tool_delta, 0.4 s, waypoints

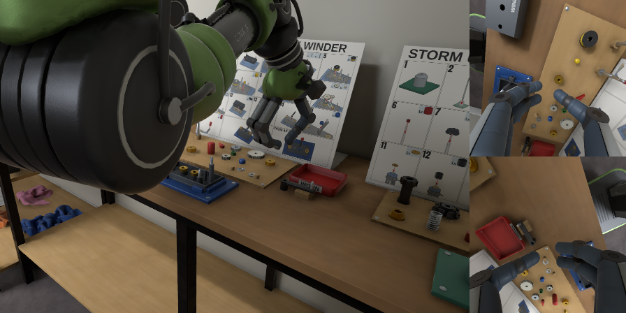R 93 192 545, 0 100 0, -84 0 -54, 21, tips 0 -20 129, 12 18 130, -12 19 130. L -113 193 738, 0 100 -3, 36 3 93, 17, tips 0 18 145, 12 -17 147, -12 -16 147. Base. Camera 302, 2 37 93, 100 -5 0

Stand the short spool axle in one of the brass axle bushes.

R500500499500500500499t500500500i500500500m500500500 L583640511497501496499t500500499i500501500m500500500 B500500500
